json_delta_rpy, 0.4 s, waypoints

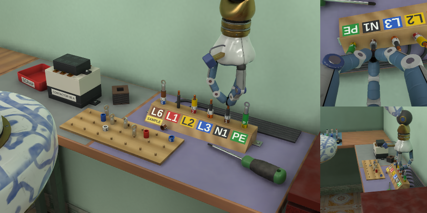R 592 -153 813, 0 0 -100, 53 85 0, 7, tips 0 -12 146, 10 5 146, -10 6 146. Base. Camera -151 -544 1243, 69 54 -48, 62 -78 1

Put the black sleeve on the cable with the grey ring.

{"arm": {"position": {"x": 0.5, "y": 0.0, "z": -18.7}, "grip": 0.00, "thumb": {"thumb_x": 0.0, "thumb_y": 13.0, "thumb_z": -6.9}, "index": {"index_x": -17.4, "index_y": -9.4, "index_z": -11.7}, "middle": {"middle_x": 16.1, "middle_y": -9.6, "middle_z": -10.7}}, "base": {"forward": 0.2, "left": 0.0, "turn_left": 0.0}}
